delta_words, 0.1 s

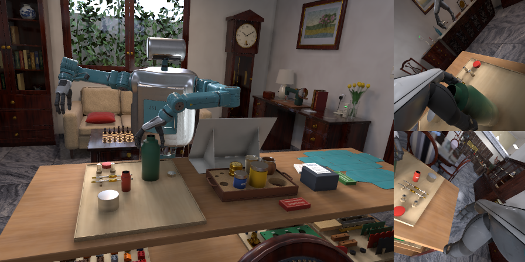R -600 298 1271, 0 100 0, 0 0 -100, 67, tips 16 6 124, 24 87 125, 7 88 126. L -178 405 1137, 0 100 0, 100 0 10, 86, tips 15 3 124, 24 -97 126, 6 -97 125. Base. Camera 1391, 2 28 96, 100 -6 0

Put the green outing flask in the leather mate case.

R open 1t500499500i500500500m500500500 L down 9t500500500i500500500m500500500 B500500500
